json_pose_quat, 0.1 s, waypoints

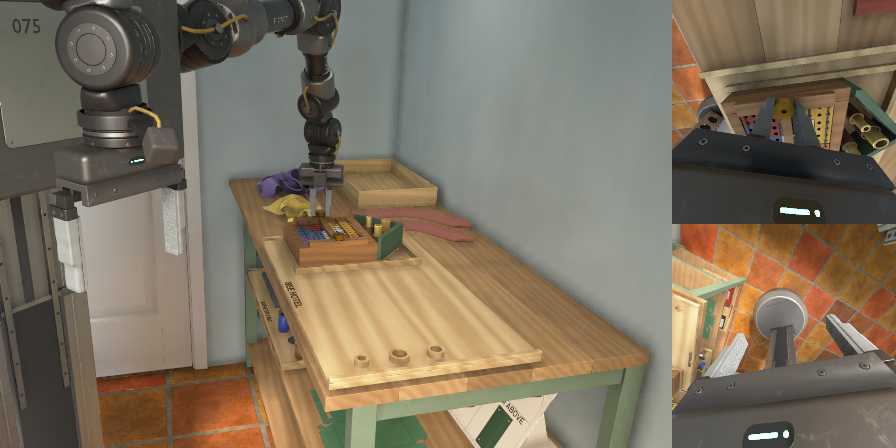R 367 -123 347, 0 0 -100, 0 -100 0, 110. L -2 751 103, 0 0 -100, 88 48 0, 26. Base. Camera 858 -491 593, -52 79 -33, 83 56 3
{"right": {"position": [0.367, -0.123, 0.347], "rotation": [0.000, -1.000, 0.000, 0.000], "gripper": 0.110}, "left": {"position": [-0.002, 0.751, 0.103], "rotation": [0.001, -0.509, -0.861, 0.001], "gripper": 0.026}, "base": [0.000, 0.000, 0.000]}

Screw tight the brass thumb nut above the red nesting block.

{"right": {"position": [0.367, -0.122, 0.347]}, "left": {"position": [-0.002, 0.751, 0.102], "rotation": [0.000, -0.502, -0.865, 0.001], "gripper": 0.036}}
